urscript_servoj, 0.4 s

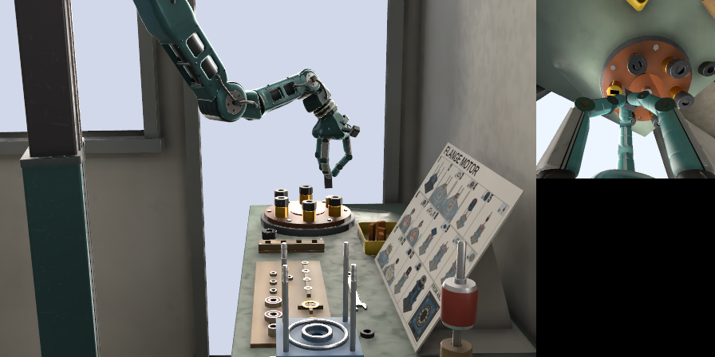R joints -28 27 75 -24 -70 -142, 548 198 133, -1 0 -100, -99 16 1, 5, tips 0 -9 149, 11 6 151, -10 6 152. Torso joints 777. Camera -9 -1375 505, 23 95 -23, 97 -24 -2
servoj([-0.4827, 0.4778, 1.3010, -0.4191, -1.2251, -2.4740])
rq_move(246)
set_thumb([0.000, -0.009, 0.149])
set_index([0.011, 0.006, 0.151])
set_middle([-0.010, 0.006, 0.152])
set_torso([0.777])

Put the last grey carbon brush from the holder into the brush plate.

servoj([-0.4708, 0.5433, 1.1208, -0.2352, -1.0053, -2.7632])
rq_move(255)
set_thumb([0.000, -0.003, 0.146])
set_index([-0.009, -0.003, 0.140])
set_middle([0.010, -0.003, 0.140])
